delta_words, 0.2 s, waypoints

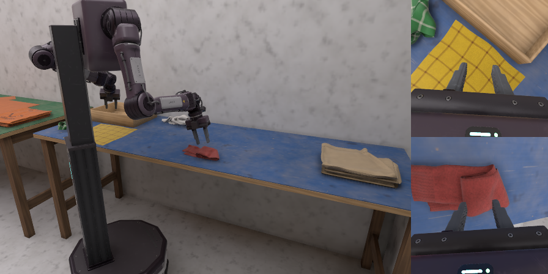R -11 498 1292, 26 96 -9, 90 -28 -33, 44. L -576 420 1673, -17 88 44, 97 8 21, 43. Base. Camera 576, 0 35 94, 100 0 0

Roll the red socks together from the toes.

R left 11 down 1 away 4 tipnear 1 ccw 1 tipright 4 L right 0 B500500500
